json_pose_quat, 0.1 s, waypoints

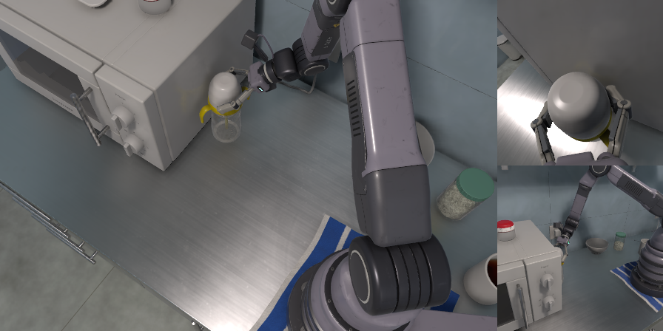R 392 270 149, -11 83 -55, 99 14 1, 67. Camera -160 180 874, 47 2 -88, 10 -100 2
{"arm": {"position": [0.392, 0.270, 0.149], "rotation": [0.357, -0.575, -0.666, -0.315], "gripper": 0.067}}

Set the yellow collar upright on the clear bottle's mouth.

{"arm": {"position": [0.392, 0.270, 0.141], "rotation": [0.356, -0.575, -0.666, -0.315], "gripper": 0.061}}
